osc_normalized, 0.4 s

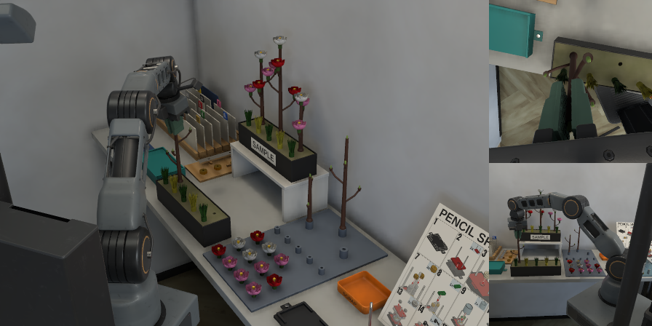R 627 190 1041, 17 -4 -98, -25 -97 0, 7. Camera -777 -683 1816, 79 37 -48, 41 -91 -3

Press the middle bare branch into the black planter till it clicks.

[-0.002, 0.002, 0.012, 0.004, -0.001, 0.000, 0.00]
